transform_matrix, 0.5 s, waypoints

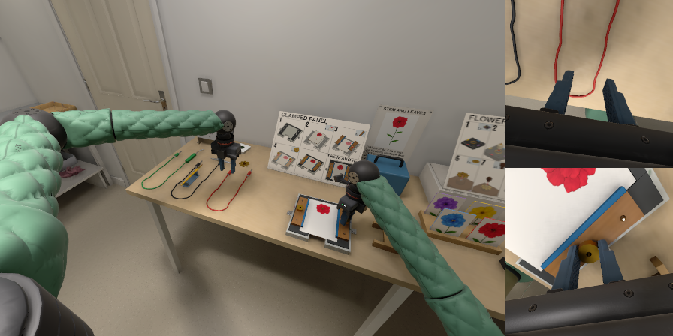R 766 -45 51, 0 0 -100, 89 -46 0, 25. L 756 443 137, 0 0 -100, 4 -100 0, 41. Base. Head 25 35. Camera 143 42 661, 74 34 -58, 42 -91 0
right matrix: 0.465 0.885 0.002 0.766 0.885 -0.465 0.004 -0.045 0.005 0.000 -1.000 0.051; gripper: 0.025
left matrix: 0.999 0.042 -0.001 0.756 0.042 -0.999 0.001 0.443 -0.001 -0.001 -1.000 0.137; gripper: 0.041
base: 0.000 0.000 0.000
head: 0.437 0.612

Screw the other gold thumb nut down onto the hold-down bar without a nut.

right matrix: -0.038 0.999 -0.001 0.766 0.999 0.038 0.002 -0.047 0.002 -0.001 -1.000 0.050; gripper: 0.039
left matrix: 0.999 0.042 -0.002 0.756 0.042 -0.999 0.000 0.443 -0.002 0.000 -1.000 0.137
